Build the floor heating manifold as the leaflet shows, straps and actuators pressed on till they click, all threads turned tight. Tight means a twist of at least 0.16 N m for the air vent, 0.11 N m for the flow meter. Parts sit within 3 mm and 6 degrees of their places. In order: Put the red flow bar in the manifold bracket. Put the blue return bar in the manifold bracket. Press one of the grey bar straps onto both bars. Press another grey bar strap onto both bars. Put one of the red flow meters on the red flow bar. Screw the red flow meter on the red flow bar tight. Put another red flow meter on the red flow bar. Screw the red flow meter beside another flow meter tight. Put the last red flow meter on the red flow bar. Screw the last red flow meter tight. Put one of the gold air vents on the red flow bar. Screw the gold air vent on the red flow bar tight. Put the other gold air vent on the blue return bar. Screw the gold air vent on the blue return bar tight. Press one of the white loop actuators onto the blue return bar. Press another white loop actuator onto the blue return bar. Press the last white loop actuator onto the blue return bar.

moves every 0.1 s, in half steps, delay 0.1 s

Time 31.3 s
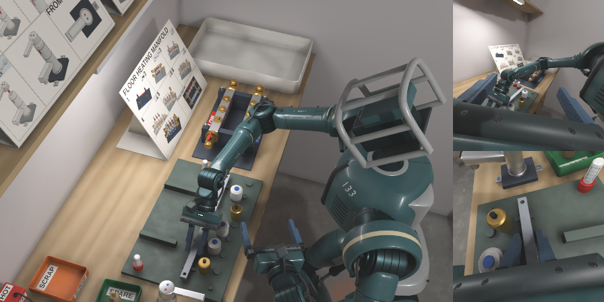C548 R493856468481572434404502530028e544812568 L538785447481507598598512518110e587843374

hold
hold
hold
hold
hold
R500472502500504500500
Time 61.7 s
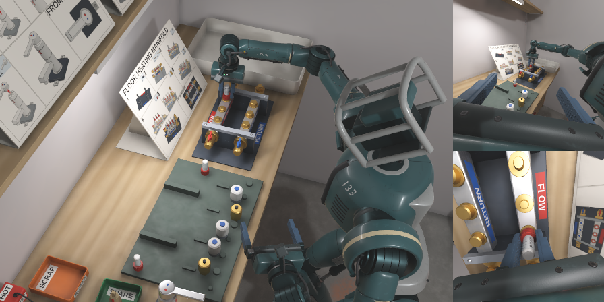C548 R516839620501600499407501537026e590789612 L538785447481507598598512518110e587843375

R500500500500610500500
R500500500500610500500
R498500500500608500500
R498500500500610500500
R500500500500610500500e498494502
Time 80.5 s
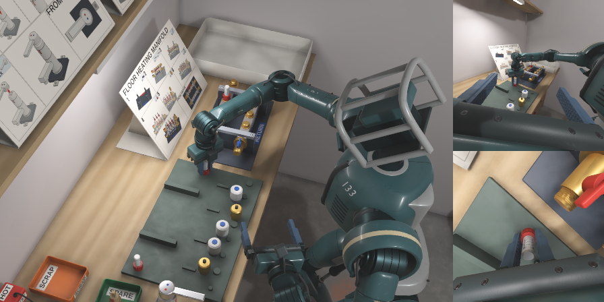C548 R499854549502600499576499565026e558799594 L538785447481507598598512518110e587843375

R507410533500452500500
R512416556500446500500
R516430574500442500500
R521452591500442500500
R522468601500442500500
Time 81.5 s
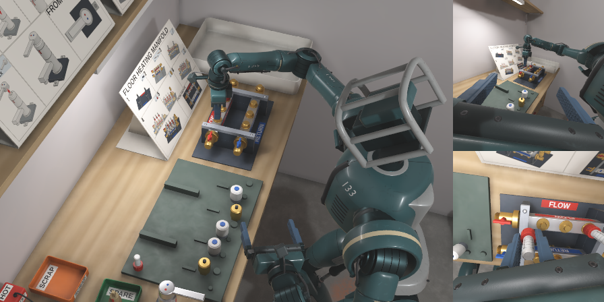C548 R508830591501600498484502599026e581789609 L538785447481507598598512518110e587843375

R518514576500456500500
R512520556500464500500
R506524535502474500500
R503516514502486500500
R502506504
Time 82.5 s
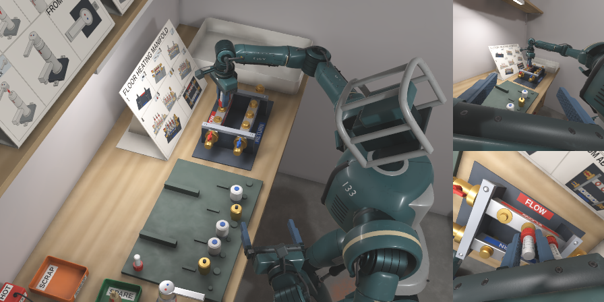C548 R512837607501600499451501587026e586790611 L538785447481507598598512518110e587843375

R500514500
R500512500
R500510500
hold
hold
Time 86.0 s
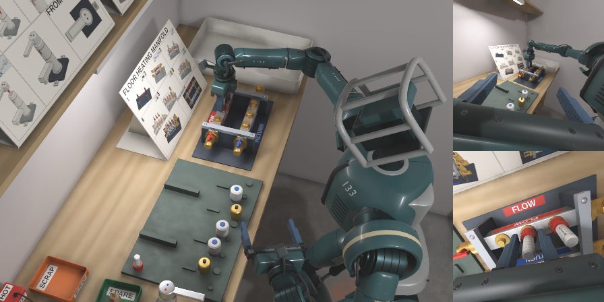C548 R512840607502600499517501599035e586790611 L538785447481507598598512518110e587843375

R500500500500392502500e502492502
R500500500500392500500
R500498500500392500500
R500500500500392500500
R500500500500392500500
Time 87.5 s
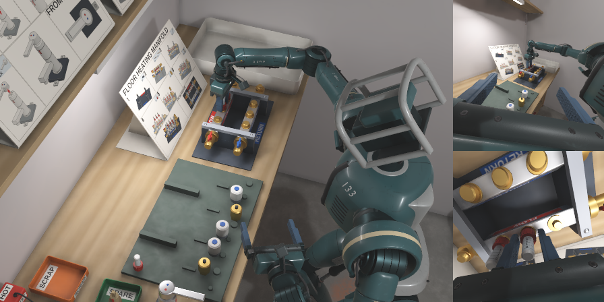C548 R512839607501600499474500404032e586789611 L538785447481507598598512518110e586843374

R500500502500564500488
R500500500500600500500
R500500500500608500500
R500500500500610500500
R500500500500610500500
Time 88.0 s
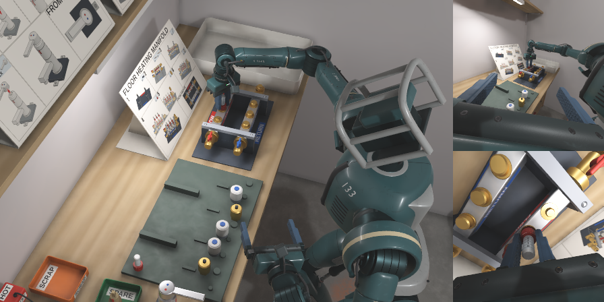C548 R512839607501600499411501455026e586789611 L538785447481507598598512518110e586843374

R500500500500608500500
R500500500500608500500
R500500500500608500500
R500500500500608500500
R500500500500608500500
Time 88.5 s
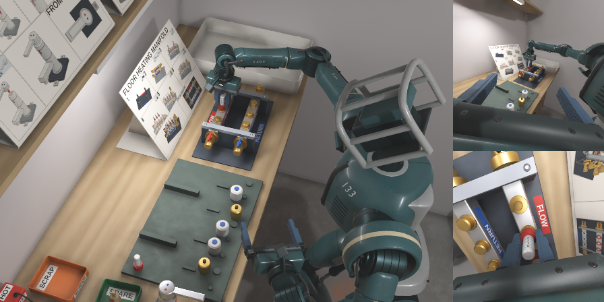C548 R512839607501600499415501553026e586790611 L538785447481507598598512518110e586843374

R500500500500608500500e500496500
R500500500500608500500
R500500500500608500500
R500500500500610500500
R500500500500610500500
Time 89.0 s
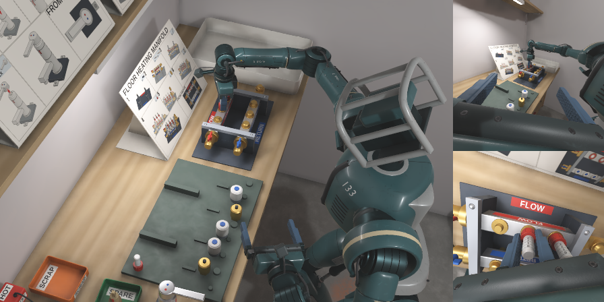C548 R512840607501600499502501600026e586790611 L538785447481507598598512518110e587843375

R500500500500608500500
R500500500500608500500
R500500500500608500500e498496500
R500500500500608500500
R500500500500608500500
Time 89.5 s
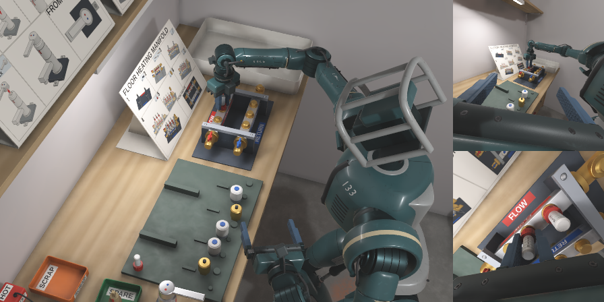C548 R512840607501600499586500550026e586790611 L538785447481507598598512518110e587843375

R500500500500608500500
R500500500500608500500
R500500500500608500500
R500500500500608500500
R500500500500608500500e500494502
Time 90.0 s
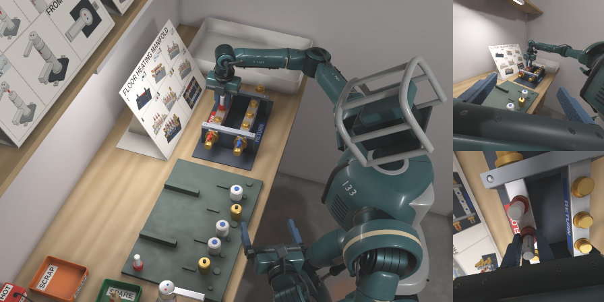C548 R512840607501600499588499452026e586791611 L538785447481507598598512518110e587843375

R500500500500608500500
R500500500500602500500
R500500500500564500500
R500500500500522500500
hold
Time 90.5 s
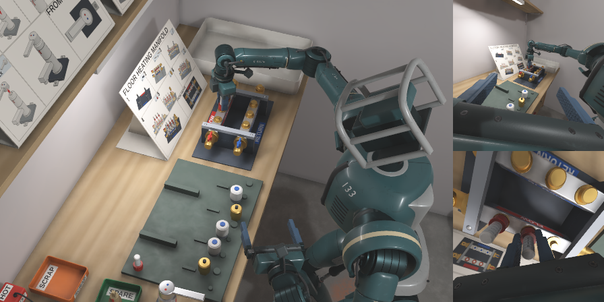C548 R512840607501600499537499407026e586790611 L538785447481507598598512518110e586843374

hold
R500500500500454500510
R500500500500408500509
R500500500500394500500
R500500500500392500500
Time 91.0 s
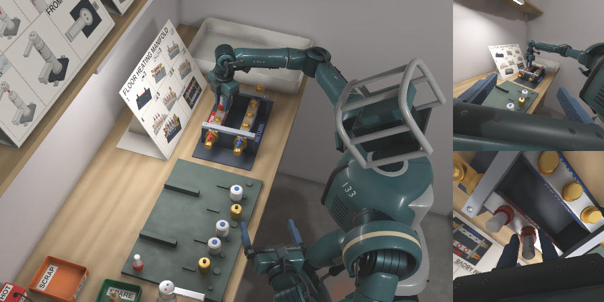C548 R512840607501600499579499439035e586790611 L538785447481507598598512518110e586843374

R500500500500390500500
R500500500500392500500
R500500500500392500500
R500500500500392500500
R500502500500392500500e500496500
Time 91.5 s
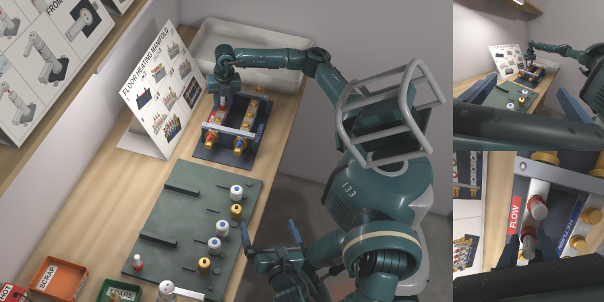C548 R512840607501600499593499537035e586791611 L538785447481507598598512518110e586843374

R500502500500392500500
R500500500500392500500
R500500500500392500500
R500500500500392500500
R500500500500392500500
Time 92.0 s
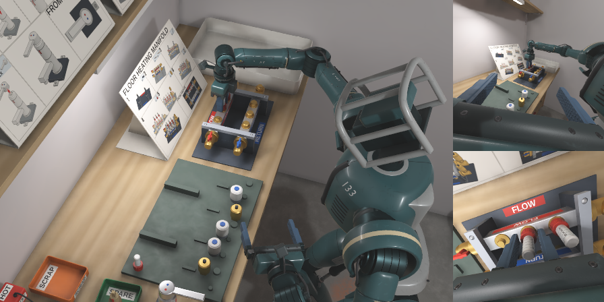C548 R512840607502600499517500599035e586790611 L538785447481507598598512518110e587843375

R500498500500390500500
R500498500498392500500
R500500500498392500500e502490502
R500502500500392502500
R500498500500392502500
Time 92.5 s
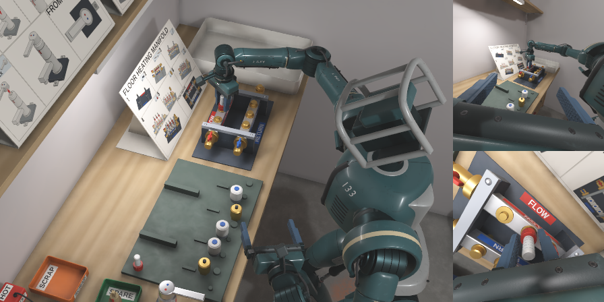C548 R512840607501600499424501565035e586789611 L538785447481507598598512518110e586843374

R500500500500392500500
R500502500500392500500
R500500500500392500500
R500498500500392500500
R500500500500392500500
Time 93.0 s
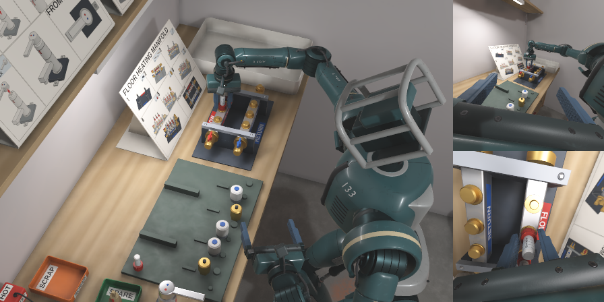C548 R512840607501600499402501478035e586790611 L538785447481507598598512518110e586843374

R500502500500392500500
R500500500500392500500
R500500500500392500500
R500500500500406500465
R500500500500482500500
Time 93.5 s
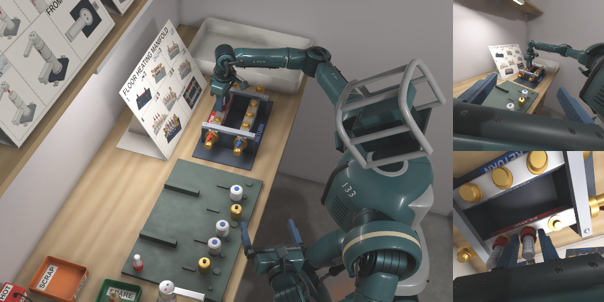C548 R512840607501600499474499403030e586790611 L538785447481507598598512518110e586843374

R500500500500564500490e500496500
R500500500500602500500
R500500500500608500500
R500500500500608500500
R500500500500610500500
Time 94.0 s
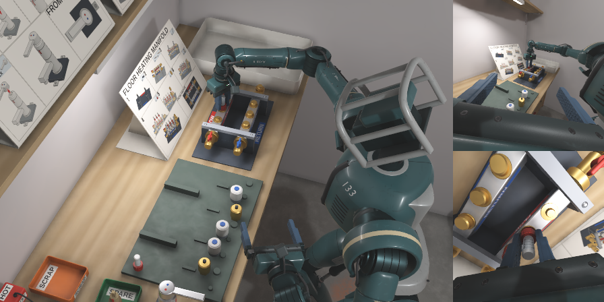C548 R512840607501600499411501454026e586790611 L538785447481507598598512518110e587843375

R500500500500608500500
R500500500500608500500
R500500500500610500500e498496500
R500500500500608500500
R500500500500608500500
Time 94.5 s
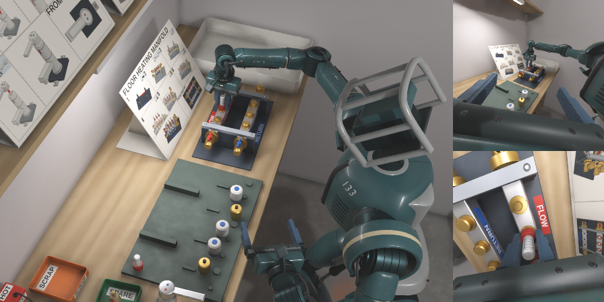C548 R512840607501600499415501553026e586790611 L538785447481507598598512518110e587843375

R500500500500608500500
R500500500500608500500
R500500500500608500500
R500500500500608500500
R500500500500608500500e500492502
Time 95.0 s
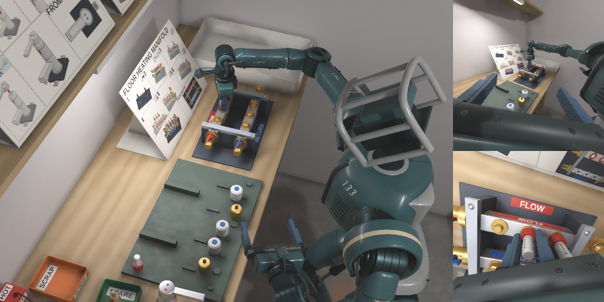C548 R512840607501600499501501600026e586790611 L538785447481507598598512518110e587843375

R500500500500610500500
R500500500500610500500
R500500500500608500500
R500500500500608500500
R500500500500608500500
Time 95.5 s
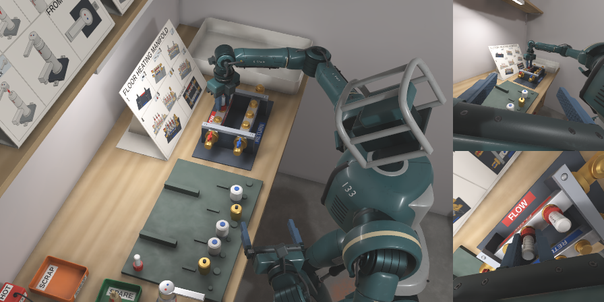C548 R512840607501600499586499551026e586790611 L538785447481507598598512518110e586843374

R500500500500608500500
R500500500500608500500
R500500500500610500500
R500500500500608500500
R500500500500608500500
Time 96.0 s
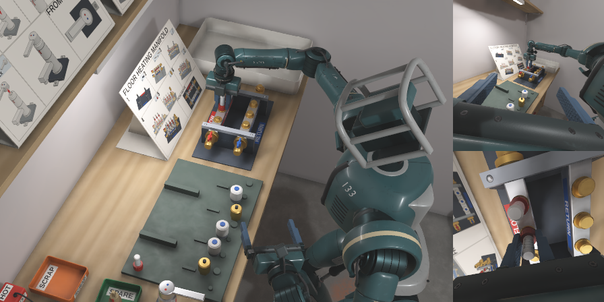C548 R512840607501600499588499452026e586791611 L538785447481507598598512518110e586843374

R500500500500608500500
R500500500500602500500e498496500
R500500500500562500500
R500500500500522500500
hold
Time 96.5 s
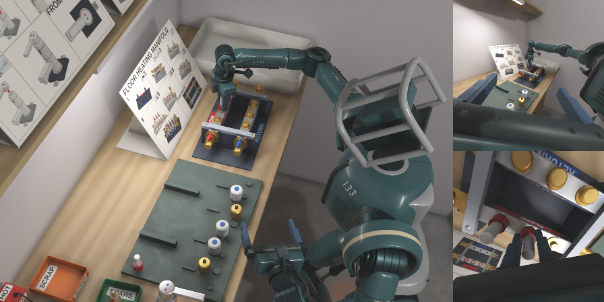C548 R512840607501600499537499407026e586790611 L538785447481507598598512518110e587843375

hold
R500500500500454500510
R500500500500410500509
R500500500500394500500
R500500500500392500500
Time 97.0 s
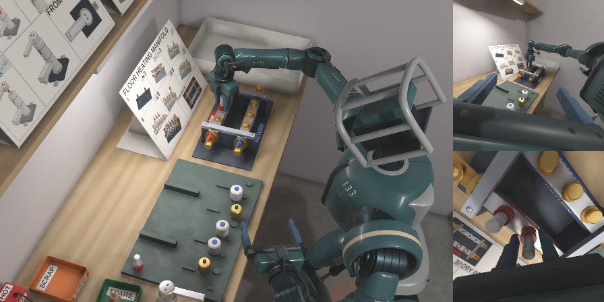C548 R512840607501600499579498439035e586790611 L538785447481507598598512518110e587843375

R500500500500392500500
R500500500500394500500
R500500500500394500500
R500500500500392500500
R500500500500392500500e500490502
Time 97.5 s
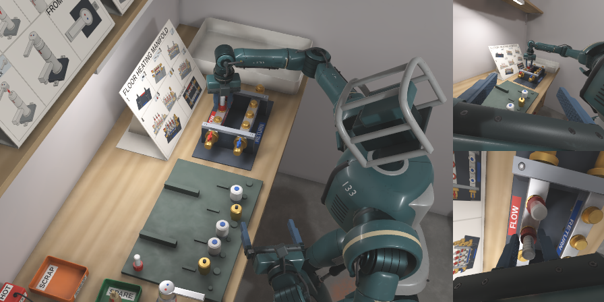C548 R512840607501600499593499536035e586791611 L538785447481507598598512518110e587843375

R500500500500394500500
R500500500500392502500
R500500500498392500500
R500500500500392500500
R500500500500392500500
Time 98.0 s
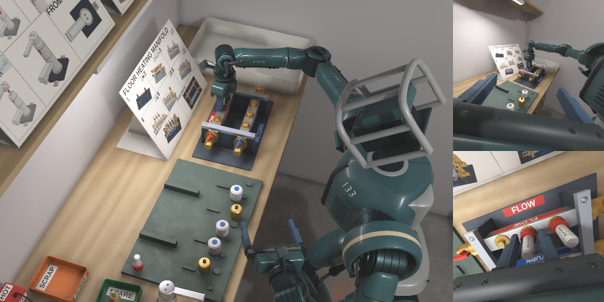C548 R512840607501600499518501598035e586790611 L538785447481507598598512518110e586843374

R500500500500392500500
R500500500500392500500
R500500500500392500500
R500500500500392500500
R500500500500392500500
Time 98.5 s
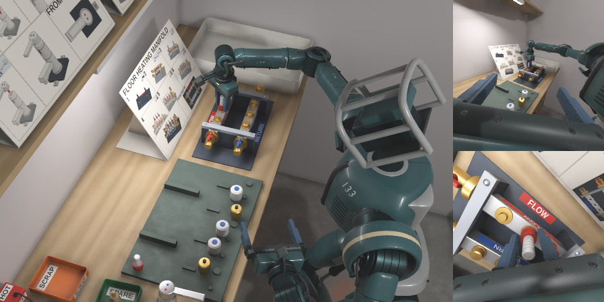C548 R512840607501600499425501567035e586790611 L538785447481507598598512518110e586843374

R500500500500394500500
R500500500500394500500
R500500500498394500500e500496500
R500500500498392500500
R500500500500392500500
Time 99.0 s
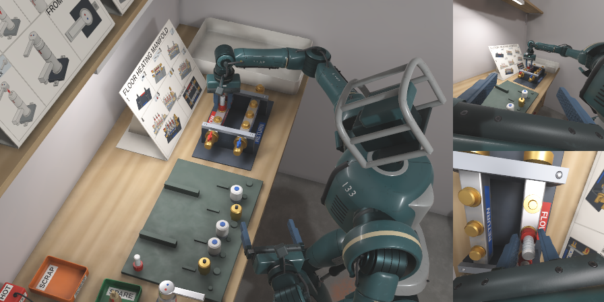C548 R512840607501600499404501472035e586790611 L538785447481507598598512518110e587843375

R500500500500392500500
R500500500500392500500
R500500500500392500500
R500500500500408500465
R500500500500482500500
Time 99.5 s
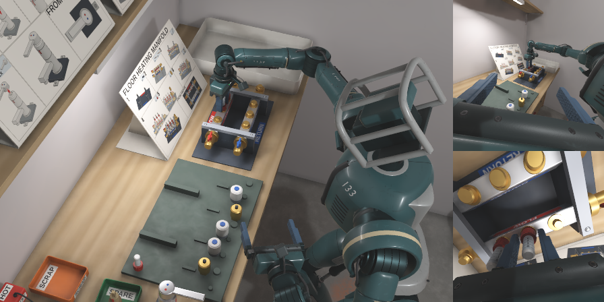C548 R512840607501600499470500405033e586790611 L538785447481507598598512518110e587843375

R500500500500560500487e502496500
R500500500500596500500
R500500500500602500500
R500500500500602500500
R500500500500604500500
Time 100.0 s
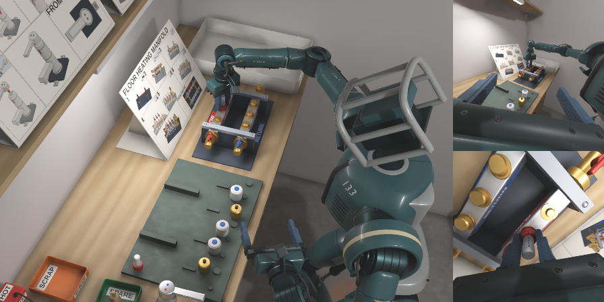C548 R512840607501600499411501454026e586790611 L538785447481507598598512518110e587843375

R500500500500604500500
R500500500500602500500
R500500500500600500500e500492502
R500500500500602500500
R500500500500604500500
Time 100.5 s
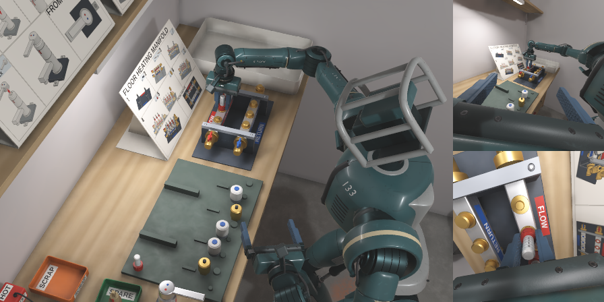C548 R512840607501600499412501547026e586789611 L538785447481507598598512518110e587843375

R500500500500604500500
R500500500500602500500
R500500500500602498500
R500500500500602500500
R500500500500602500500
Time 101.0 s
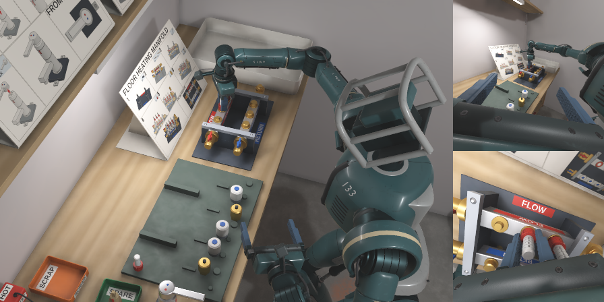C548 R512840607501600499490501599026e586790611 L538785447481507598598512518110e587843375

R500500500500602500500
R500500500500604500500
R500500500498604500500
R500500500498602500500
R500500500500602500500e496496500
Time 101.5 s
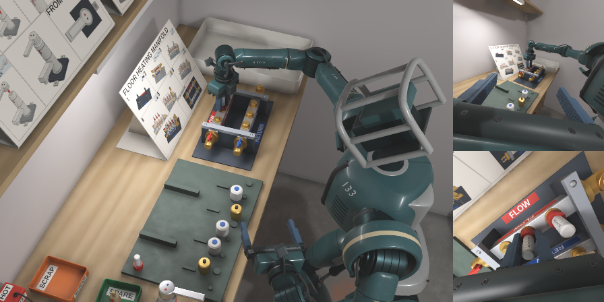C548 R512840607501600499577500564026e586791611 L538785447481507598598512518110e587843375

R500500500500602500500
R500500500498602500500
R500500500500604500500
R500500500500604500500
R500500500500598500500
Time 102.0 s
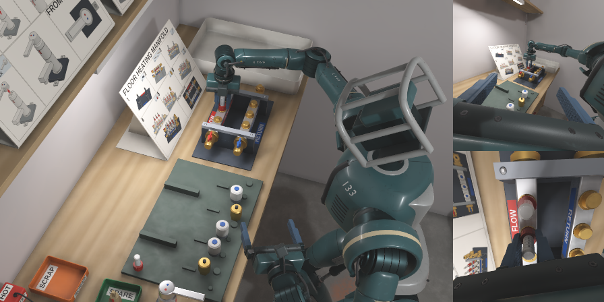C548 R512840607501600499596499473026e586791611 L538785447481507598598512518110e587843375

R500500500500578500500
R498500500500552500500
R500500500500528500500
hold
hold
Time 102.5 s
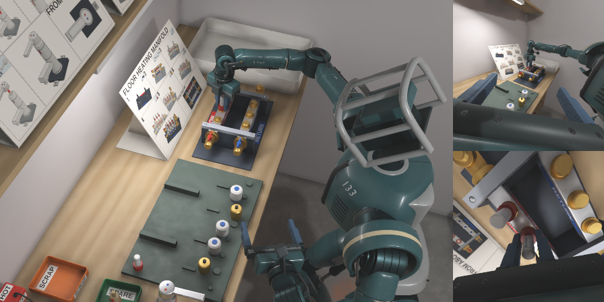C548 R512840607501600499577499436026e586791611 L538785447481507598598512518110e587843375

R498500500500500500510
hold
hold
hold
R500496500
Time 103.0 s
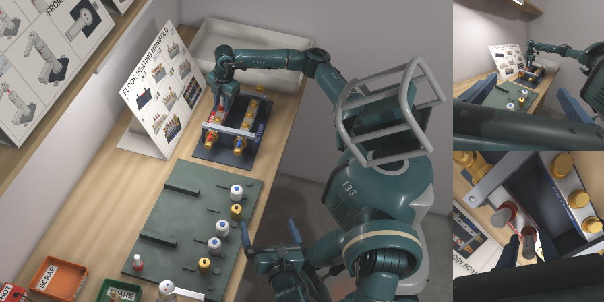C548 R512840607501600499577499436036e586791611 L538785447481507598598512518110e587843375

R500474500
R500450496500498500506
R494434481506484501500e486476499
R484432464512470501500e477476492
R474450439518462504500e465488486
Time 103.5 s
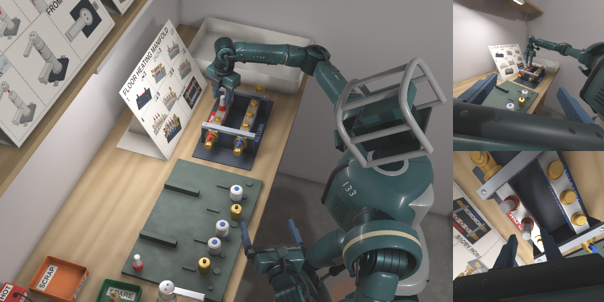C548 R510827603500600504584502446042e583787610 L538785447481507598598512518110e587843375

R466478418520456504500e458498482
R461496409522454504500
R459502407521456506500
R461504407519456506500
R461504407519456506500
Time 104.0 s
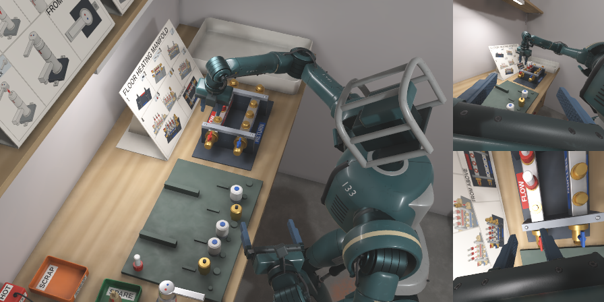C548 R500825579490597521598513487042e569787603 L538785447481507598598512518110e587843375

R459504407519456508500
R460504405519456510500
R460506405519456510500
R458506405519456508500
R460504405517458508500
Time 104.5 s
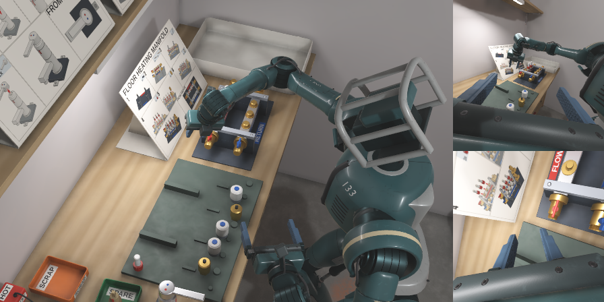C548 R488826553471591531593519531042e554788591 L538785447481507598598512518110e587843375

R460502403517458510500e455490447
R460504403517458510500
R458504401517456510500
R460504403515456510500
R460502403515458510500
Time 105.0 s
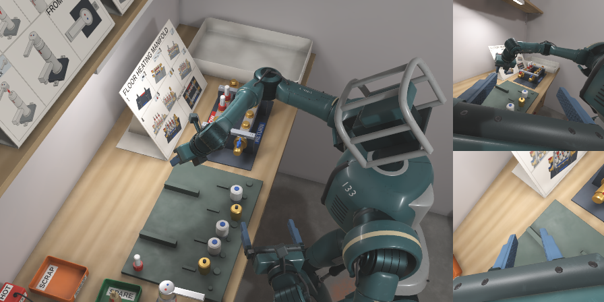C548 R477827526451582529571518569042e542786575 L538785447481507598598512518110e587843375

R460502399515456508500
R460504397515456508500
R460504399513456509500
R460504399511456507500
R462504400511456507500
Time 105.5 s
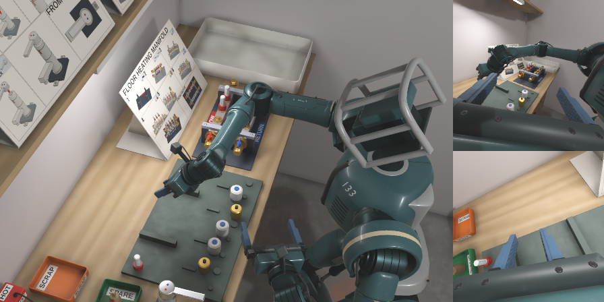C548 R466828498436575515535511593042e535786557 L538785447481507598598512518110e587843375

R462504398509454507500e488496440
R464508400510454505500
R464512400508454505500
R466524402506454505500
R467532408504456504500
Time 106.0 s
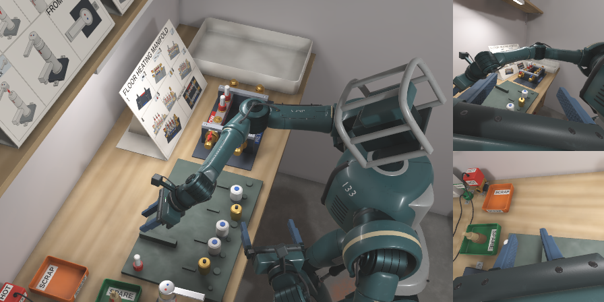C548 R455832470430571492492503600042e533788539 L538785447481507598598512518110e587843375

R476540425502462504500
R482546444502466502500
R489548467500474500500
R495540485500480502500
R498524496
